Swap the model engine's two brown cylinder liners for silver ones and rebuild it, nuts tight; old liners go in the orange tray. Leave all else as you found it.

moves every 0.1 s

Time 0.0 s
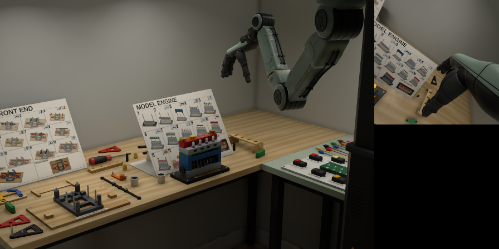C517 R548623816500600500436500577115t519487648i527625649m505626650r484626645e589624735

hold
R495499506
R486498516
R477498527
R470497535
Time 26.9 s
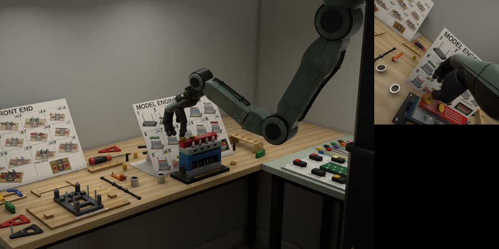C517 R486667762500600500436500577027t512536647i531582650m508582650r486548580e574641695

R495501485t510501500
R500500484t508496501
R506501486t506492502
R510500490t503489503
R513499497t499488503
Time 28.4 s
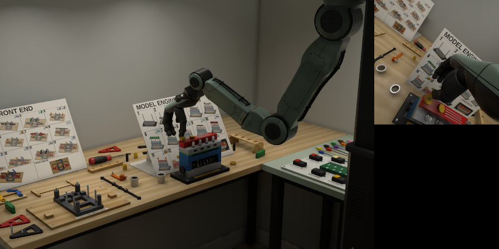C517 R486667761500600500436500577027t513536647i531582650m508582650r486548580e574641695

R496501485t509501500
R501501485t508496501
R505501486t506492502
R510500491t503489503
R513499497t499487503
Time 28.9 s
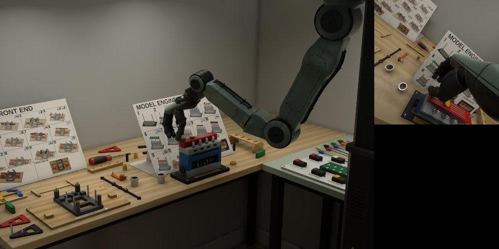C517 R487667755500600500436499577027t526536648i531582650m508582650r486548580e576643691

R513499503t496488502
R512499509t494490501
R508500514t492494501
R503500517t491500500
R498500516t491506499
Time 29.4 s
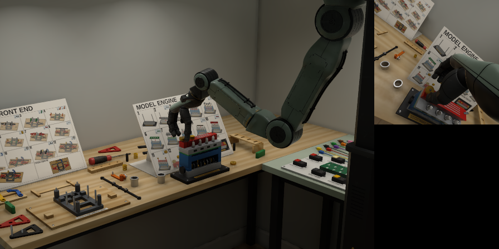C517 R491667760500600500436500577047t520516650i531582650m508582650r486548580e578643692

R493501514t493512498
R488501508t498515498
R486501501t503515498
R488501494t507512499
R491501488t508507500
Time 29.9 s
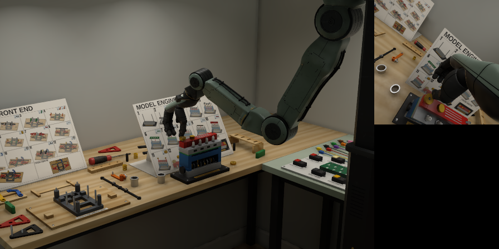C517 R486667761500600500436500577027t513537647i531582650m508582650r486548580e574641695

R496501485t509501501
R501502485t508496502
R506501487t506492502
R510500490t503489503
R512500497t499487502
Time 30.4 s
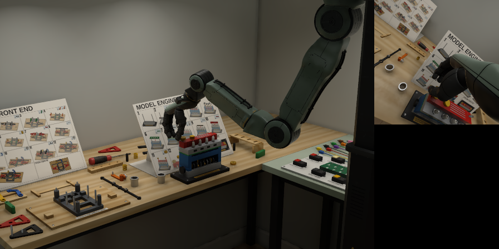C517 R487667755500600500436499577026t526537648i531582650m508582650r486548580e576643691

R513500503t496487502
R512499509t494490501
R509499514t491494501
R503499516t490500500
R498500517t491506499
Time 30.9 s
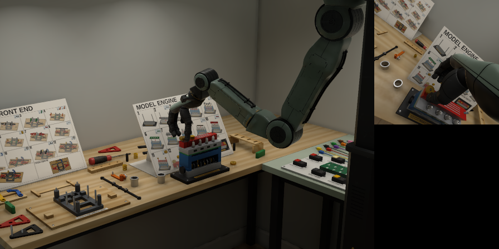C517 R491667759500600500436500577046t521517650i531582650m508582650r486548580e578643692

R492500513t494511498
R488501508t499514498
R487501501t503514498
R488501494t506509499
R492501488t507502500
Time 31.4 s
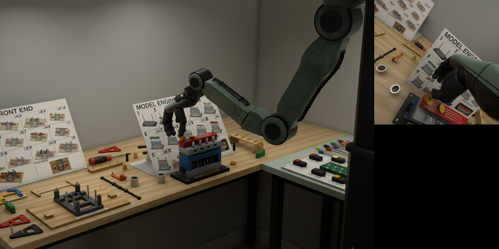C517 R486667762500600500436500577028t514535647i531582650m508582650r486548580e574641695

R496501485t507497501
R502501485t506493502
R507501487t503491503
R511501492t499489503
R512500498t497492502
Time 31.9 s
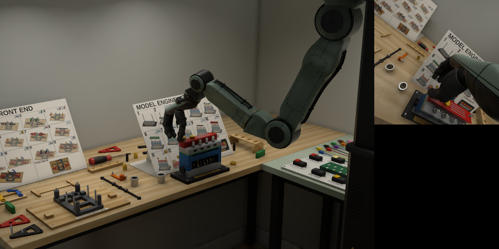C517 R487667755500600500436500577032t524531649i531582650m508582650r486548580e576643691

R512499504t496494501
R510498510t495498500
R506498514t495502499
R502499515t496506499
R496500514t498509499
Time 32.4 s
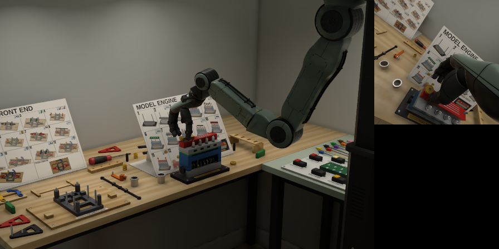C517 R491667759500600500436500577043t517520650i531582650m508582650r486548580e578643692

R492500512t501511499
R493500507t504510499
Rt506507499
Rt506504499
Rt505501500
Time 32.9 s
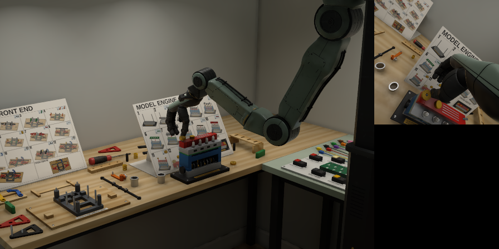C517 R489667763500600500436500577028t517535648i531582650m508582650r486548580e576642695

Rt505498500
R497501499t504496501
R492501498t504495501
R489501494t504494501
R490502490t503493502
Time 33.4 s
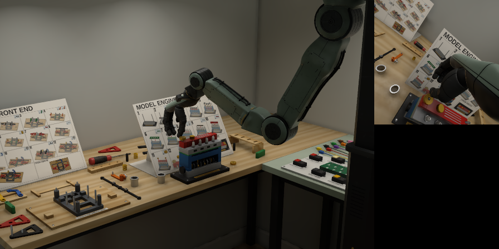C517 R486667762500600500436500577027t521536647i531582650m508582650r486548580e574641695

R495503486t503491502
R500502484t501490502
R505502486t499489502
R510500490t496491501
R515498493t496495500
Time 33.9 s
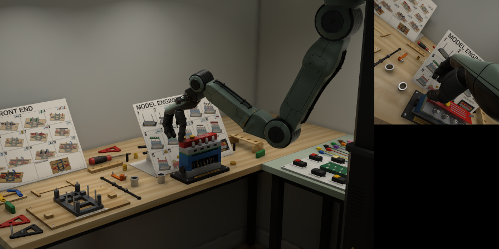C517 R486667755500600500436500577037t524526650i531582650m508582650r486548580e576643691

R520499494t495498500
R516499496t498503500
R507499498t499505499
R501500499t500505499
hold
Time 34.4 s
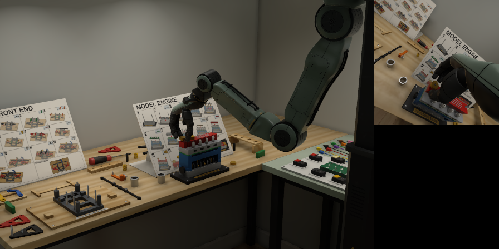C517 R493667753500600500436500577034t519529649i531582650m508582650r486548580e581645689

Rt500501500i500501500
Rt500503500i500497500m500496500
Rt500504500i500496500m500495500
Rt500504500m500495500
Rt500504500i500496500m500495500
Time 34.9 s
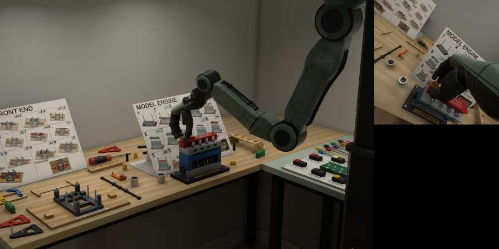C517 R493667753500600500436500577026t520533649i531579650m508577650r486548580e581645689

Rt500504500i500496500m500495500
Rt500504500i500496500m500495500
Rt500504500i500496500m500495500
Rt500499500i500496500m500500499
Ri500496500
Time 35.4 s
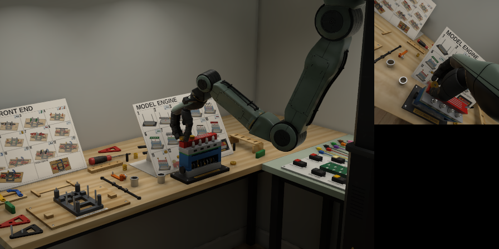C517 R493667753500600500436500577019t520535649i531573650m508574650r486548580e581645689

R500500500t500502500i500501500m500498499
Rt500507499i499499499m500495499r500500499
Rt500509498i499498499m500494499r500500496
R500498500t500509498i499496499
R500497500t500509498m500494498r500500496
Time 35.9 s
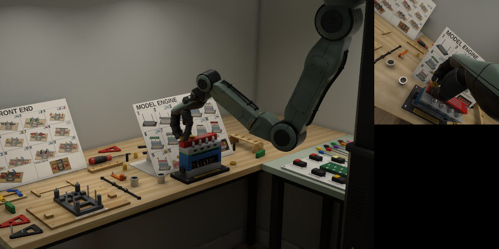C517 R493667753500600500436500577017t520537649i530573650m508573650r486548576e580645689

R500495500r500500497
R500494500r500500497
R500494500r500501497
R500494500r500501497
R500495500
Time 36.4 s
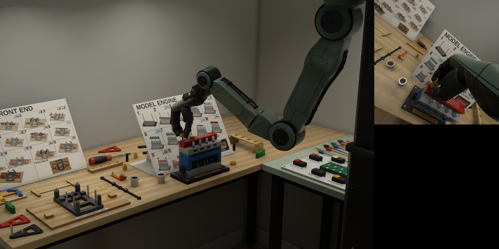C517 R493664753500600500436500577016t520537649i530572650m508572650r486549571e580645689

Rt500509497r500501497
hold
hold
R500499500t500509498r500501498
R499495499
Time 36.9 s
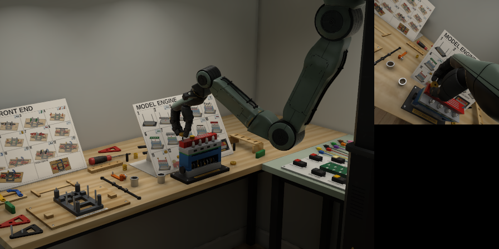C517 R493663753500600500436500577016t520537648i530573650m508572650r486551568e579644690

R497492495
R491499486
R484510478
R478522471
R475531467t500510498m499493497r500501500
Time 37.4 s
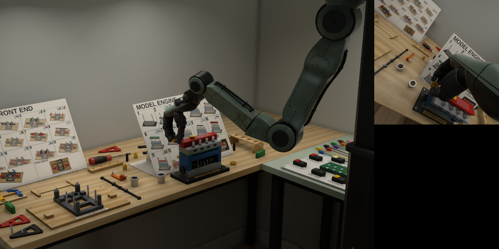C517 R484668742500600500436500577016t520537649i530573650m508572650r486551567e578645686

R474536466t500510497i500496499
R475537467t500512497m499492497
R476538469i499495499
R476538470
R476536471
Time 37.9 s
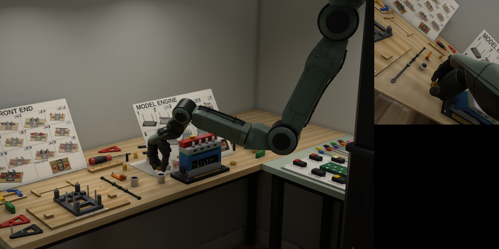C517 R471689725501600500436500577015t520537649i530572650m507572650r486552567e575645680

R479534474
R486530483
R494525492
R498518498
R500513499
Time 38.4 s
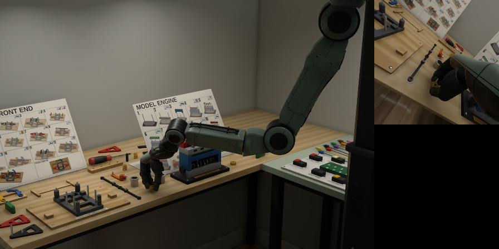C517 R465703718500600500436500577015t520537649i530572650m507572650r486552567e572644678

R500508500
R500506500
hold
hold
hold
Rt499506498i500498499m500496498
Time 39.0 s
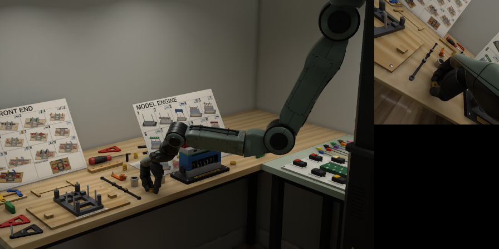C517 R465705718500600500436500577015t520537649i530572650m507572650r486552567e572644678

Rt499500500i500499500m500499500
Rt500499500i500501500m500501500
hold
Rt500499500i500501500m500501500
Rt500499500i500502500m500501500
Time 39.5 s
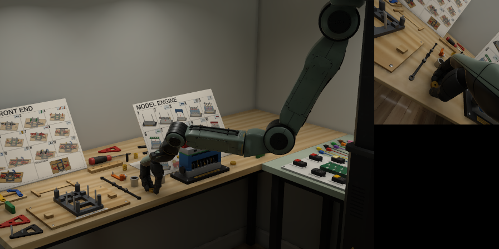C517 R465705718500600500436500577019t520535649i531574650m507574650r486552567e572644678

Rt500495500i500506500m500505500r500500501
Rt500491500i500511500m500512499r500498505
Rt500486500i500511500m500514499r500499506
Rt500484499i500511500m501512500r500499506
Rt500482499i500510500m501509500r500499506
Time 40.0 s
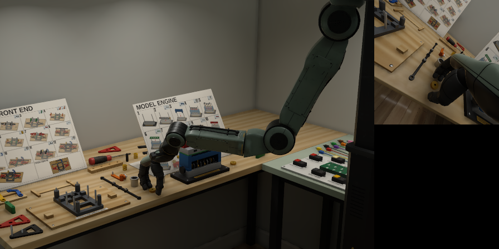C517 R465705718500600500436500577050t520519648i531588650m508589650r486550574e572644678

Rt500488499i500510500m500509500r500499505
Rt500493500i500511500m500511500r500498505
Rt500499501
Rt500501501m500504500
hold
